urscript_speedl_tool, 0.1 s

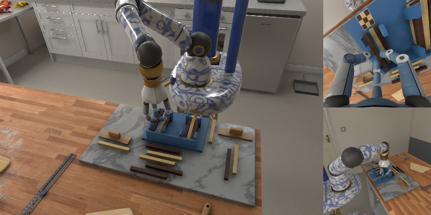R -31 556 634, 5 100 -1, 23 -2 -97, 16, tips 0 -16 146, 14 8 147, -14 7 146. Base. Camera 625, -2 63 78, 100 3 0

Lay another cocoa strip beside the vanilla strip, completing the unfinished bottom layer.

speedl(in_tool([0.000, -0.005, 0.051, 0.00, 0.00, 0.00]), a=5)
rq_move(253)
set_thumb([0.000, 0.000, 0.000])
set_index([0.000, 0.000, 0.000])
set_middle([0.000, 0.000, 0.000])
set_base([0.000, 0.000, 0.00])
